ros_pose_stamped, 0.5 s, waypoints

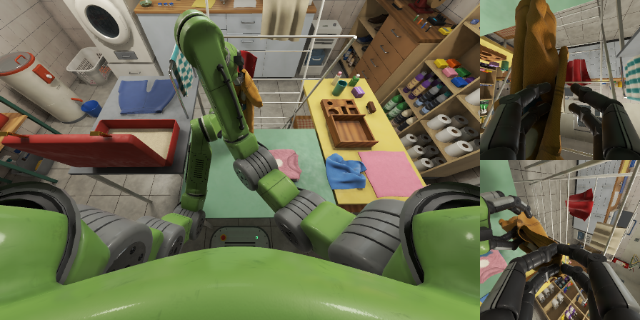R 609 16 1265, 68 -25 -69, 72 2 70, 0, tips 19 -7 145, 18 2 142, -18 7 144, -18 -8 145. L 617 35 1109, 85 -29 -43, 33 95 0, 29, tips 18 23 146, 18 -22 146, -18 -23 146, -18 23 146. Base. Head 0 62. Camera 98 1 1603, 47 0 -88, 0 -100 0
right_pose: {position: {x: 0.6091, y: 0.0159, z: 1.2652}, orientation: {x: 0.677, y: 0.623, z: 0.181, w: 0.348}}
right_gripper: {position: 0.0000}
right_thumb: {thumb_x: 0.0187, thumb_y: -0.0075, thumb_z: 0.1449}
right_index: {index_x: 0.0184, index_y: 0.0016, index_z: 0.1424}
right_middle: {middle_x: -0.0184, middle_y: 0.0075, middle_z: 0.1439}
right_ring: {ring_x: -0.0184, ring_y: -0.0077, ring_z: 0.1454}
left_pose: {position: {x: 0.6171, y: 0.0351, z: 1.1087}, orientation: {x: 0.141, y: 0.835, z: -0.086, w: 0.525}}
left_gripper: {position: 0.0293}
left_thumb: {thumb_x: 0.0184, thumb_y: 0.0233, thumb_z: 0.1463}
left_index: {index_x: 0.0184, index_y: -0.0220, index_z: 0.1465}
left_middle: {middle_x: -0.0184, middle_y: -0.0228, middle_z: 0.1464}
left_ring: {ring_x: -0.0184, ring_y: 0.0228, ring_z: 0.1464}
base: {forward: 0.0000, left: 0.0000, turn_left: 0.000}
head: {pan: 0.001, tilt: 1.083}

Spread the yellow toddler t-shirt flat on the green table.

right_pose: {position: {x: 0.6091, y: 0.0159, z: 1.2653}, orientation: {x: 0.677, y: 0.623, z: 0.180, w: 0.348}}
right_thumb: {thumb_x: 0.0185, thumb_y: 0.0128, thumb_z: 0.1323}
right_index: {index_x: 0.0184, index_y: -0.0235, index_z: 0.1251}
right_middle: {middle_x: -0.0184, middle_y: -0.0224, middle_z: 0.1259}
right_ring: {ring_x: -0.0184, ring_y: 0.0246, ring_z: 0.1243}
left_pose: {position: {x: 0.6223, y: 0.0347, z: 1.1082}, orientation: {x: 0.141, y: 0.835, z: -0.086, w: 0.525}}
left_gripper: {position: 0.0157}
left_thumb: {thumb_x: 0.0184, thumb_y: 0.0150, thumb_z: 0.1452}
left_index: {index_x: 0.0184, index_y: -0.0115, index_z: 0.1444}
left_middle: {middle_x: -0.0184, middle_y: -0.0118, middle_z: 0.1443}
left_ring: {ring_x: -0.0184, ring_y: 0.0118, ring_z: 0.1443}
base: {forward: 0.0001, left: -0.0001, turn_left: 0.000}
